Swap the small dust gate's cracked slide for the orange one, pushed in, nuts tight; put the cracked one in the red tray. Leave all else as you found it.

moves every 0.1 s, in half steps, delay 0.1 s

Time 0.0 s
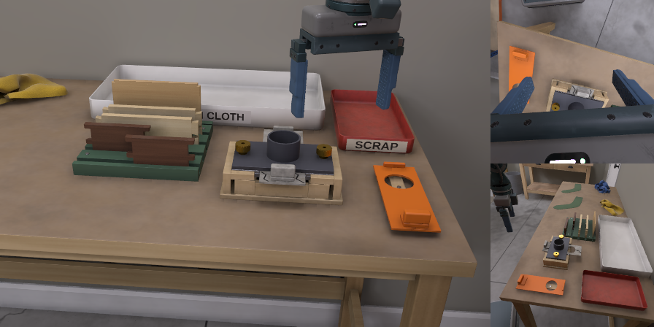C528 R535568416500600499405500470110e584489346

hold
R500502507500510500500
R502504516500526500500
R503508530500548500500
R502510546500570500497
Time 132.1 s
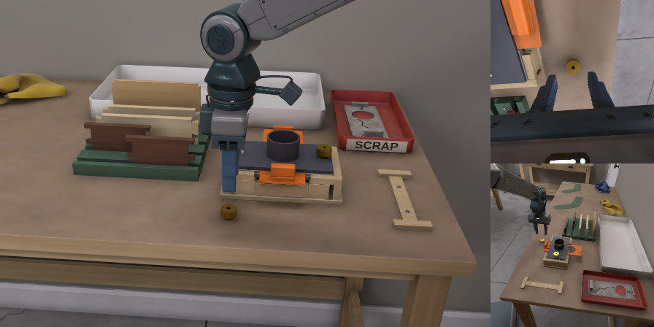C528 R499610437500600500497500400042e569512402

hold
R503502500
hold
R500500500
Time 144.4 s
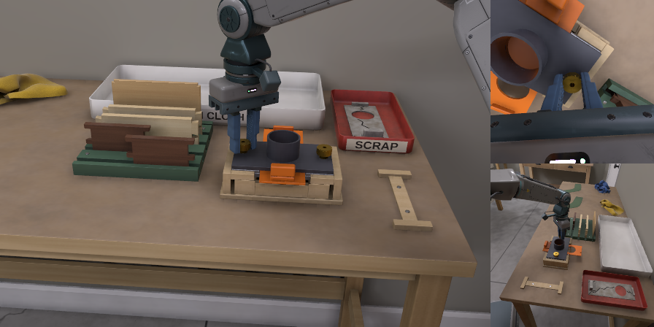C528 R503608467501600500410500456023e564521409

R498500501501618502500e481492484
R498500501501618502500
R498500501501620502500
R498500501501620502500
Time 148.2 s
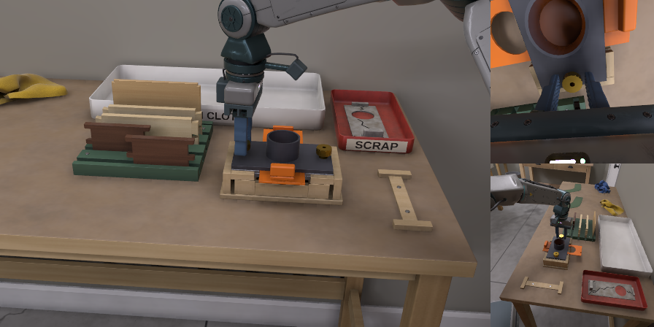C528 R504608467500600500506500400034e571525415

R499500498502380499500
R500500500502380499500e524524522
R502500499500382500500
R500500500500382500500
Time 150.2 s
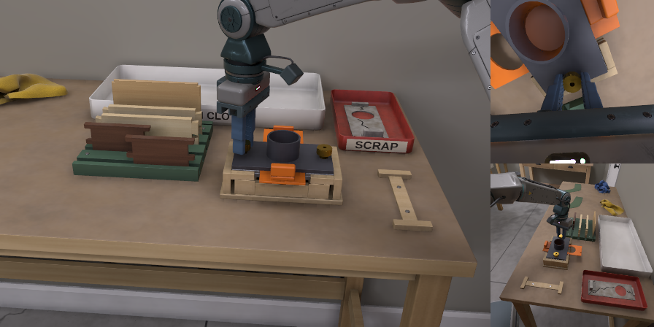C528 R504608467500600500448500415023e568523413

R498500501501620502500
R498500501501620502500
R498500501501620502500
R498500501501618502500
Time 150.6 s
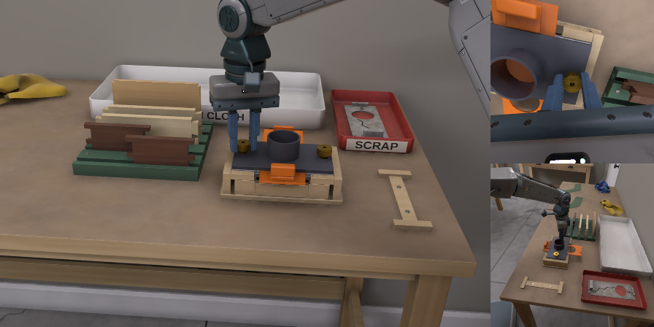C528 R503608466501600500401501488023e562520408

R498500501501618502500e481492484
R498500501501620502500
R498500501501620502500
R498500501501620502490
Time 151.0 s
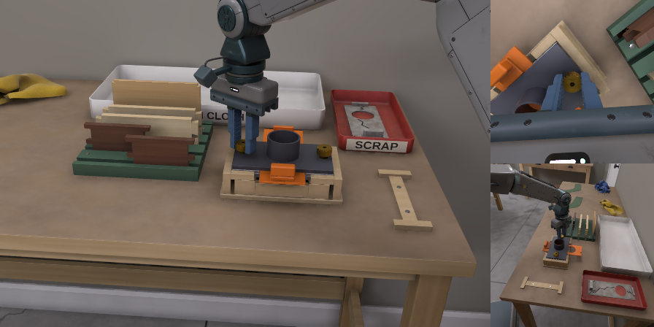C528 R503608466501600499429501570023e557519405

R498500501501620502500
R498500501503618500500
R498500501503618500500e481496484
R498500501503612500500
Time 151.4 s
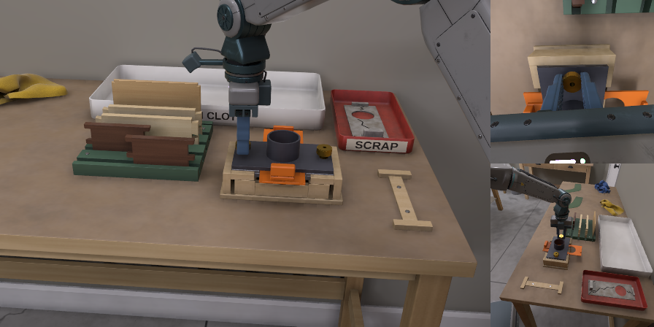C528 R503608466501600499510501600023e551518401

R500500500503570500500
R500500500503516500511
R501500502503454500500
R501500502502406499500
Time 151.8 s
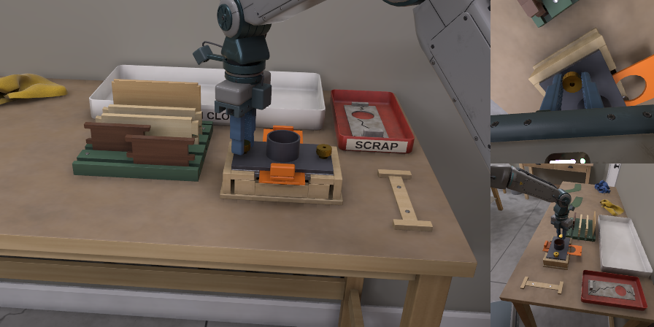C528 R503608466500600499544501590034e549518399

R500500500500384500500
R500500500500380500500
R503500500500380500500
R502500499500380497500e528506521
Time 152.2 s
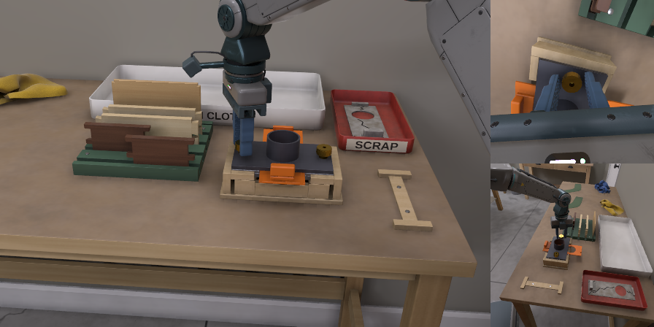C528 R503608467500600500461500592034e553518402

R500500500500380497500
R500500500500382500500
R500500500500382500500
R502500499499380498500
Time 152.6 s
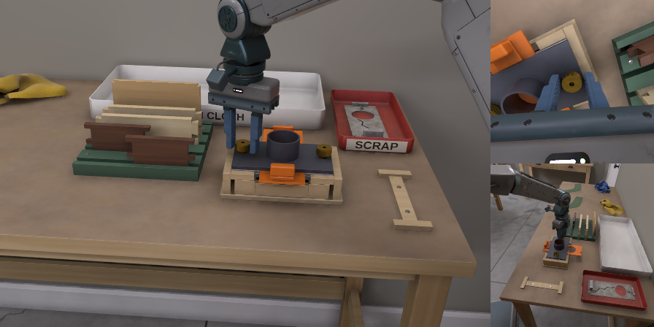C528 R503608467500600501404500527034e559519406

R500500500499380498500
R500500500500382500500
R500500500500382500500e528514521
R500500500500380497500
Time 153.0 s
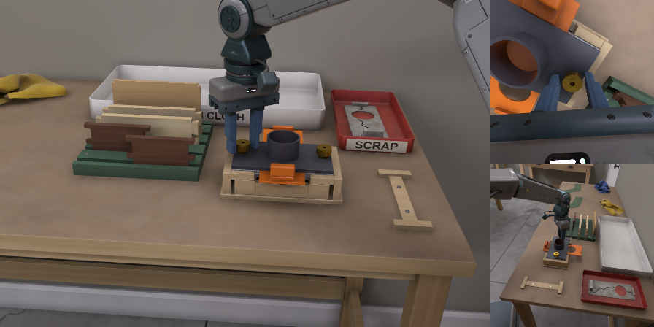C528 R503608467500600500419500442034e564521410

R501500502500380497500
R499500498500380500500
R502500499500382500500e528520524
R500500500500382500500
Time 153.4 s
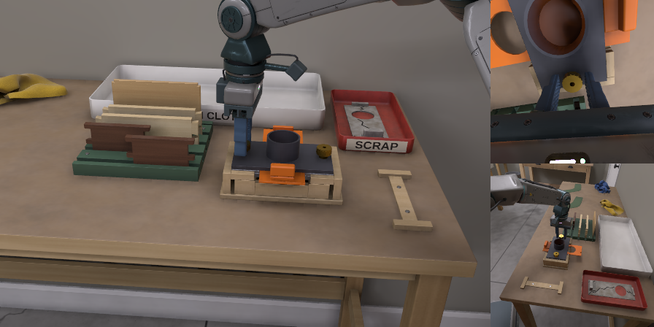C528 R503608467500600500495500400034e569524414

R500500500500380500500
R500500500502380499500
R502500499502380499500
R499500498500380500500e521526522
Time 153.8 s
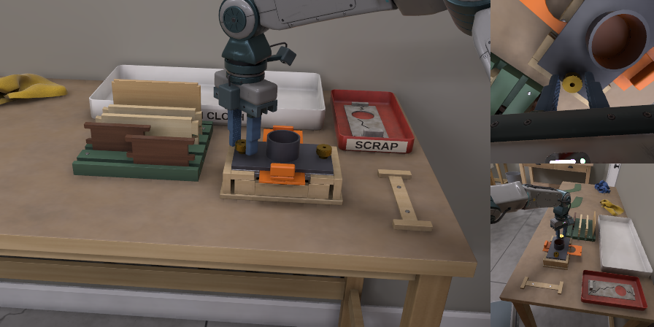C528 R504608467500600500582500443034e575530419

R500500500499382498500
R501500502502390499500
R500500500502430499500
R502500499500474500500
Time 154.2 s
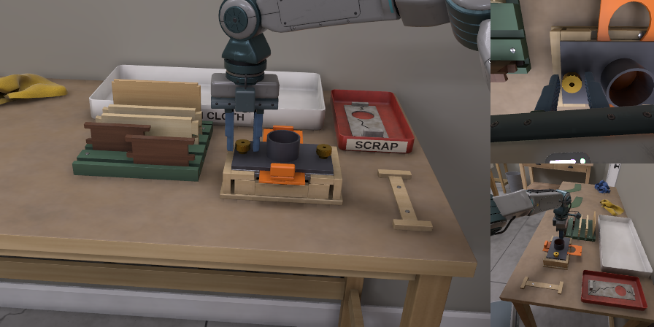C528 R504608467500600500599500510034e578534423

hold
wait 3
R500500500
R500502500
hold
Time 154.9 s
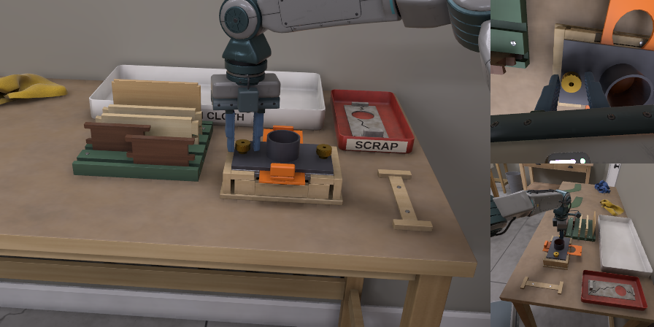C528 R504608467500600500599500515034e579534423

hold
hold
R500500500500550500481e496494495
R500500500500600500500
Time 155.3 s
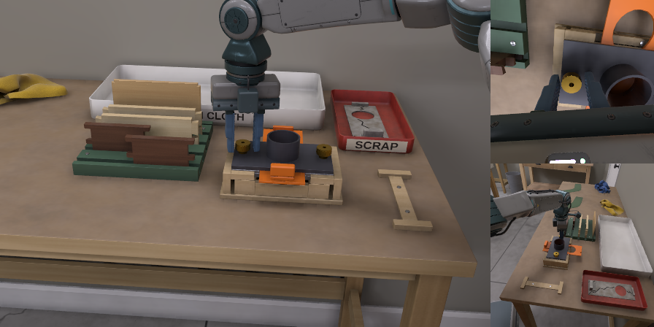C528 R504608467500600500600500500034e578534423

R499498498500618500500
R500498500500620500500
R500498500500620500500e481478481
R500498500501620502500
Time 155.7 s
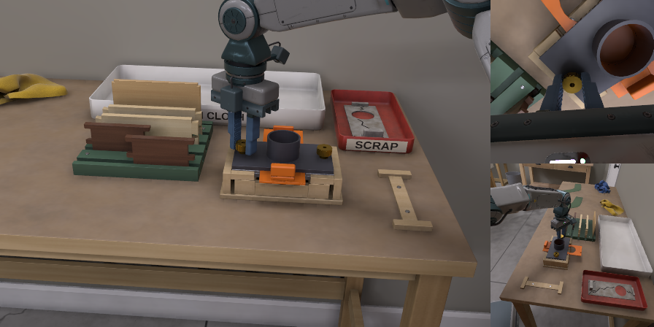C528 R504608467500600500571500430025e575530419

R500498500501620502500
R500498500501620502500
R498498501501618502500
R498498501501618502500e480486483
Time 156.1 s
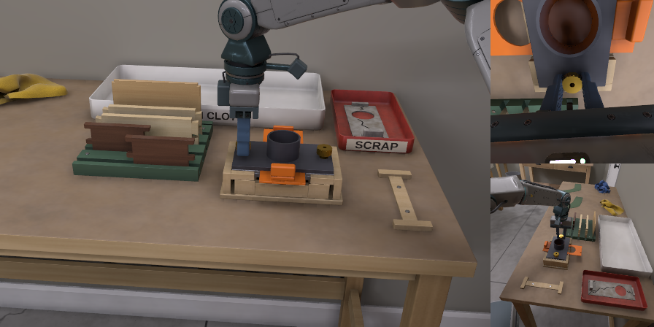C528 R504608467500600500490500401025e570525415

R498498501501620502500
R498498501501620502500
R500498500501620502500
R500498500501620502500
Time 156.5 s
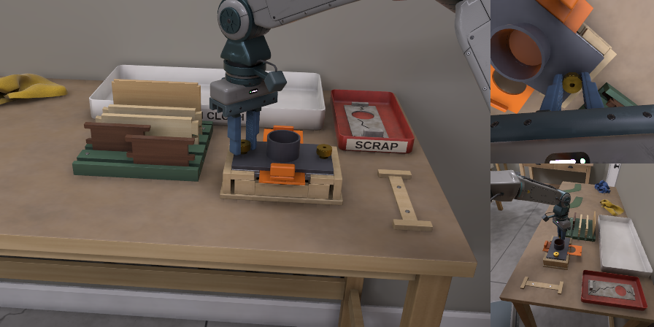C528 R503608467500600500416500446025e565522411

R500498500501618502500
R500498500500618503500e479492485
R500498500500620503500
R500498500501620502500
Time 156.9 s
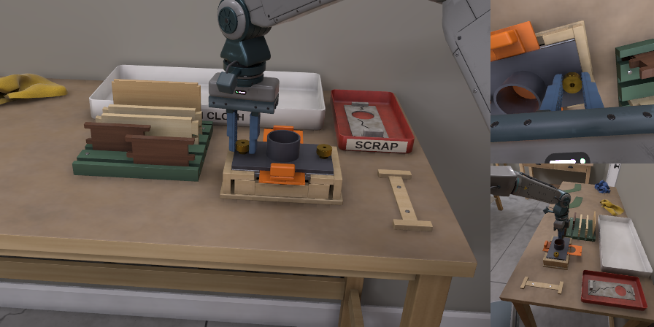C528 R503608466500600500405500532025e560519406

R498498501501620502500
R498498501501620502500
R498498501501620502500e481496484
R498498501501618502500
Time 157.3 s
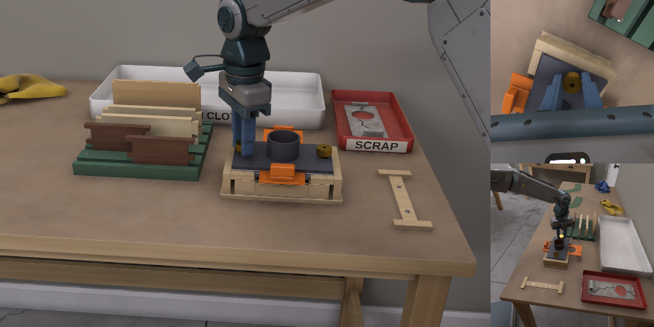C528 R503609466501600499466501594025e554518402

R500498500501618502500
R500498500501612502500
R500498500503570500500
R500498500503524500500
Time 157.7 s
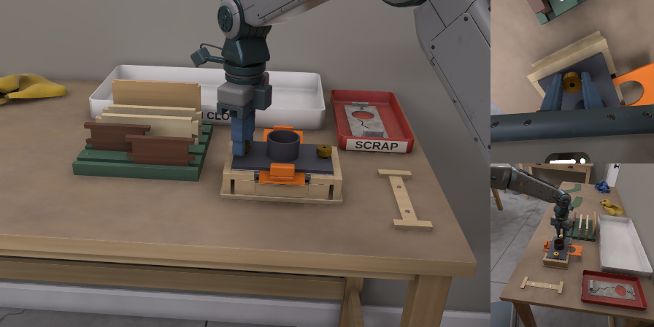C528 R503609466500600499546501589025e549518399

hold
hold
R501498502500500500500
R501498502500492500510
R500498500502450499509
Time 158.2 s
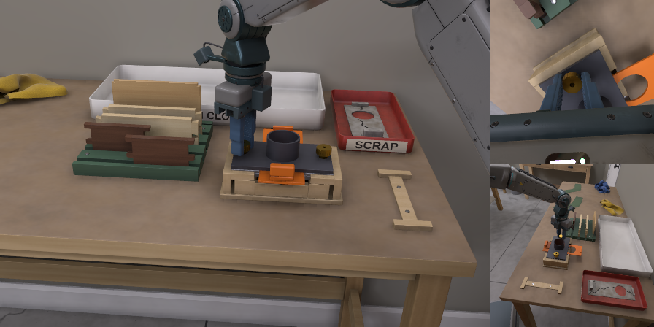C528 R503609466500600500548500588033e549518399

R500500500502406499500
R500502500499384498500
R502502499499380498500e529504523
R502500499499380498500
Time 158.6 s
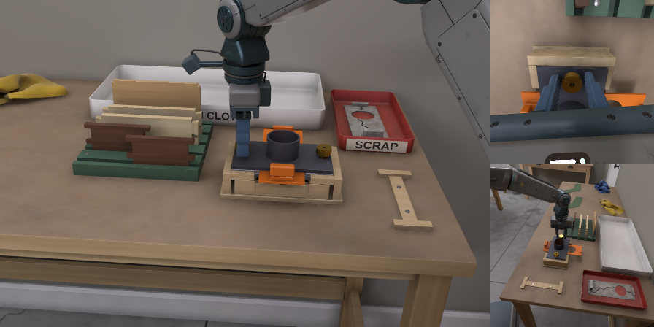C528 R503609467500600500482500598034e551518401

R503498500500382500500
R500500500500382500500
R500500500499380498500
R500500500499380498500
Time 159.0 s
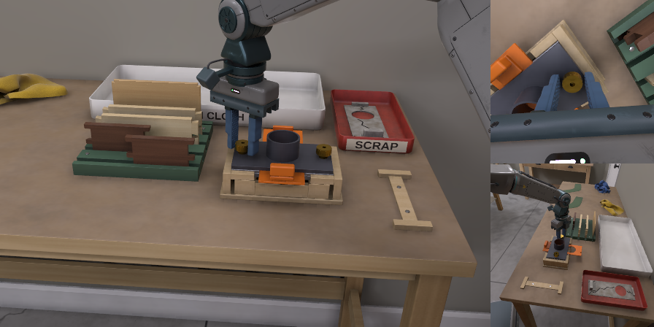C528 R503608467500600500412500548034e558519405

R500500500500380500500e529510523
R500500500500380500500
R500500500502382499500
R500500500502382499500
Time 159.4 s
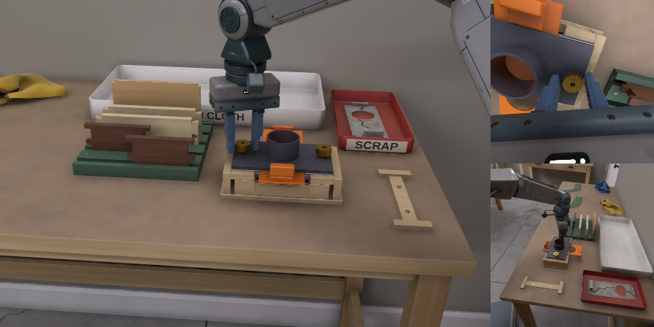C528 R503608467500600500408500461034e563521409

R502500499499380498500
R503500500499380498500e528518524
R500500500500382500500
R500500500500382500500
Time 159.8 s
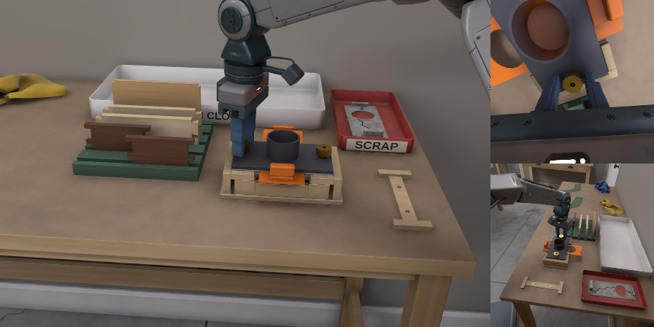C528 R504608467500600500473500404034e568524413

R500500500502380499500
R500500500502380499500e523522521
R500500500500380500500
R500500500500382500500
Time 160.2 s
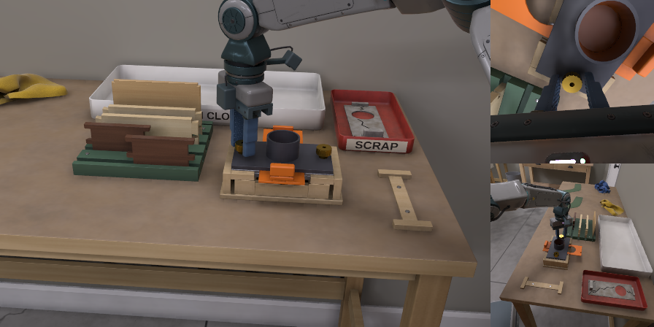C528 R504608467500600500558500419034e573528418

R499500498502382499500
R502500499502380499500e520526520
R502502499500388500500
R501500502500430500500
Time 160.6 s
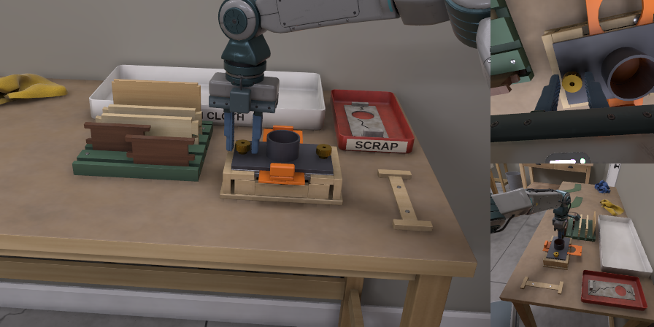C528 R504608467500600500600500494034e577533422

R500498500500484500481
R499500498500546500500
R500502500500594500500
R500502500500616500500e485480483
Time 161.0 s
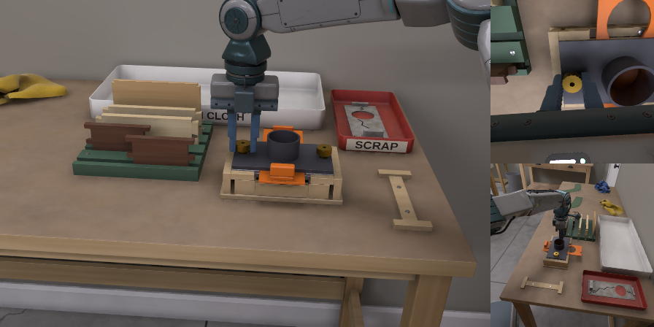C528 R504608467500600500599500490025e578534422

R500502500498620501500
R500502500498620501500
R500502500500620500500
R500502500500620500500
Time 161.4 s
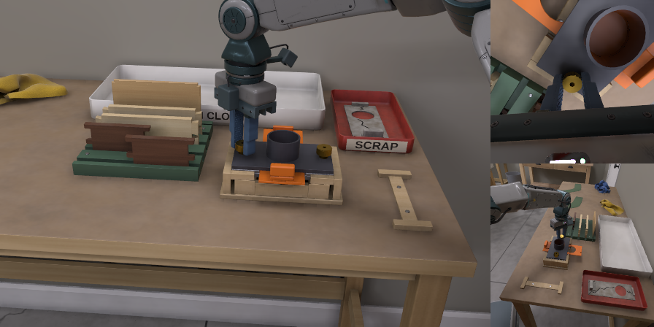C528 R504608467500600500554500416025e574529419

R500502500500620500500e481482481
R500502500500620500500
R500502500500620500500
R500502500501618502500
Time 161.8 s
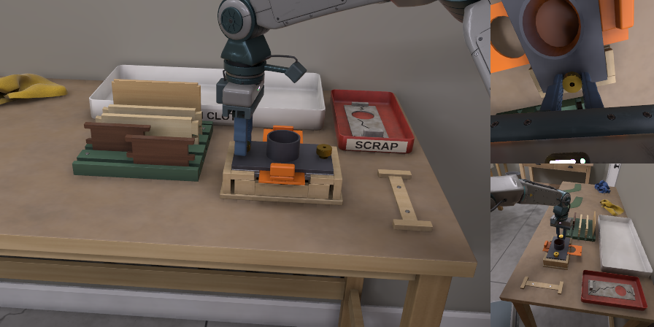C528 R503608467500600500468500405024e569525414

R500502500501618502500
R500502500500620500500e478488484
R500502500500616500500
R500502500500594500500
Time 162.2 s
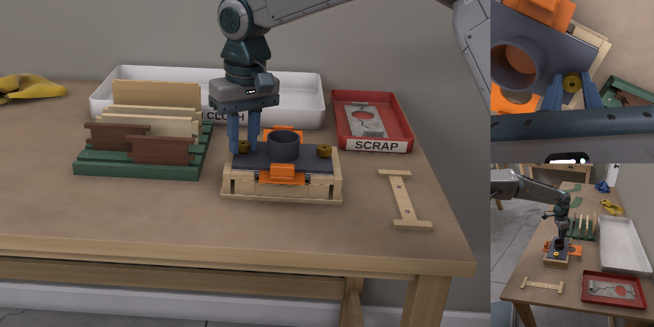C528 R503608467500600500406500466024e564521410

R500500500500572500500
R500500500501562502500
R500500500501560502500
R500500500500560500500
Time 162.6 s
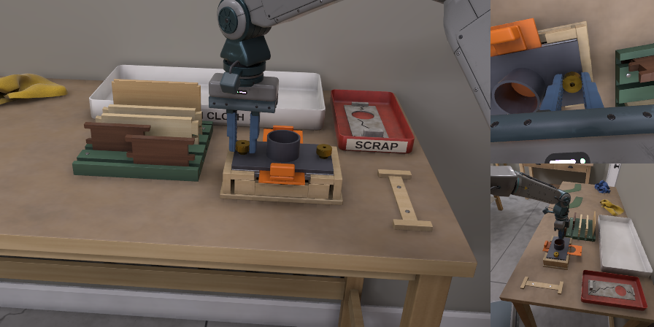C528 R503608467500600500402500520024e560519407

R500500500498558501500
R500500500500544503500
R500500500501528502500
R500500500500520500500
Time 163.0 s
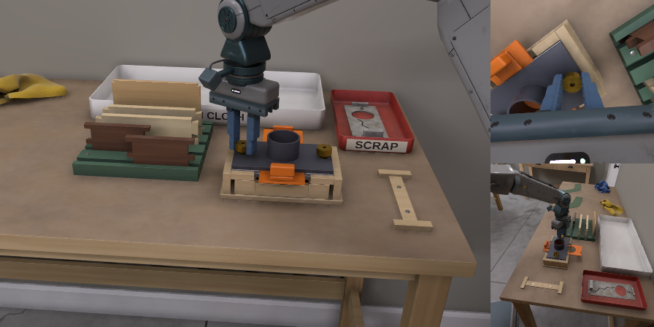C528 R503608466500600500416500554024e558519405

R500500500500520500500
R501500502500520500500
R500500500500520500500
R500500500500520500500
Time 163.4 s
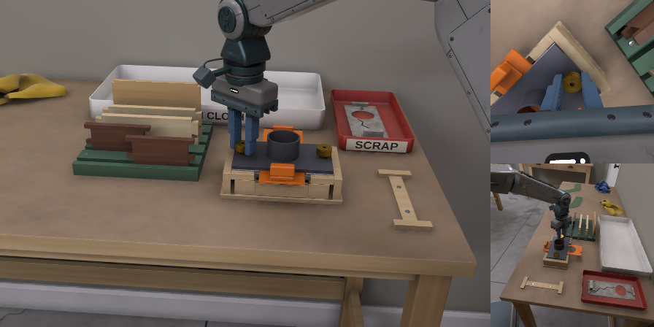C528 R503608467500600500425500566024e557519404

R500500500501520502500e503500500
R500500500501520502500
R500500500500520500500
R500500500500520500500
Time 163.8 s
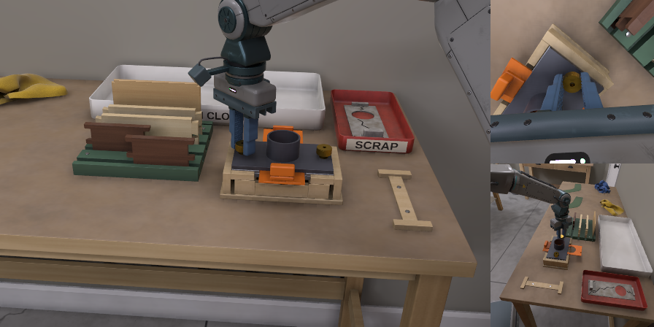C528 R503608466500600500436500577023e556519404

R500500500500496500500
hold
hold
hold
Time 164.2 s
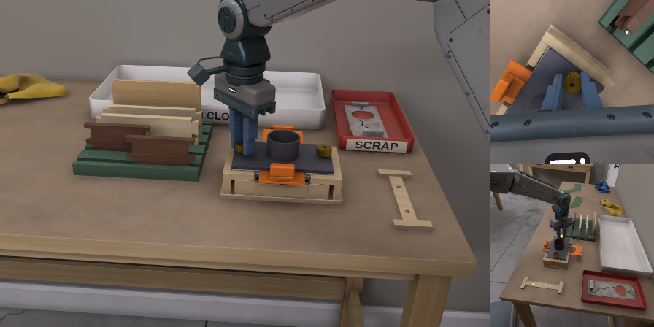C528 R503608466500600500436500577023e556519404

hold
R500500500500512500500
R500500500501522502500
R500500500501516502500
hold
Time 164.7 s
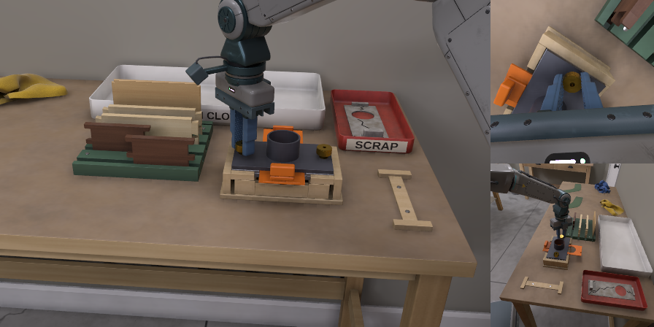C528 R503608466500600500443500582023e556518403

hold
R500500500500510500500
R500500500500516500500
R500500500500514500500
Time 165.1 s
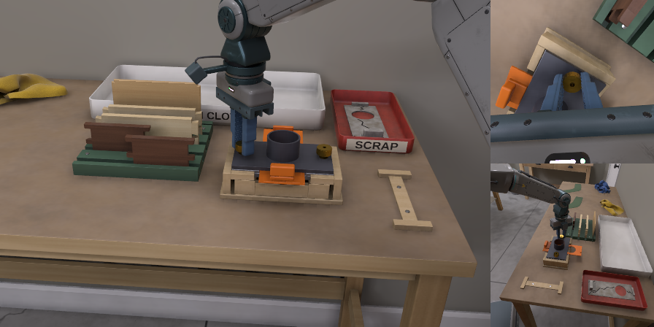C528 R503608466500600500447500585023e555518403

hold
hold
R500500500501502502519
hold
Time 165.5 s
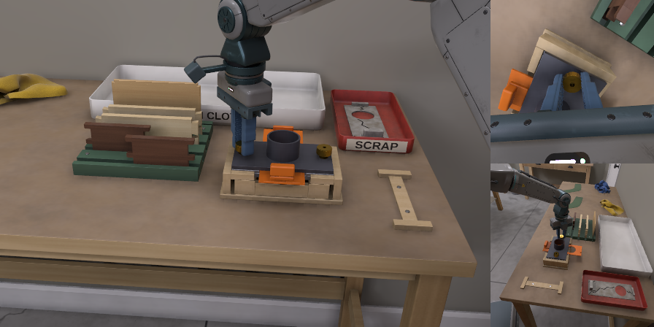C528 R503609466500600500450500587028e555518403

hold
hold
R500498500
R500484500
R500464500500498500500
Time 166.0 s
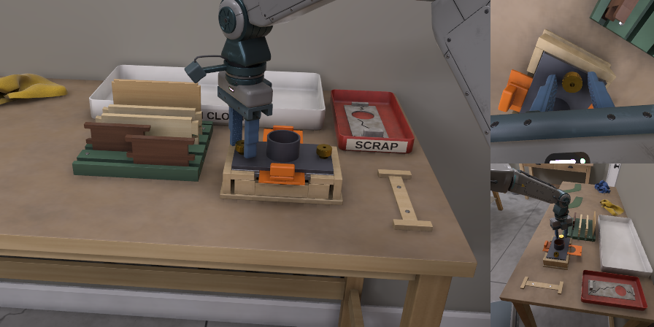C528 R503608466500600500451499587042e555518403

R502436499500494500500
R505416494500486500500
R517414475499456498500
R527426460499424498500
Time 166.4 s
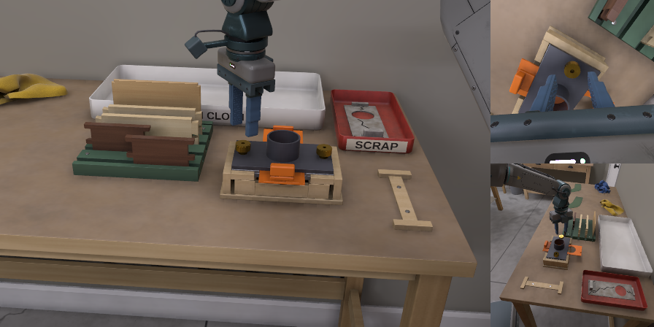C528 R504593465500600501443499582042e559512398

R534446452500408500500
R536464448500404500517
R535474449499406498500e548468467
R531476455499414498540e541474472
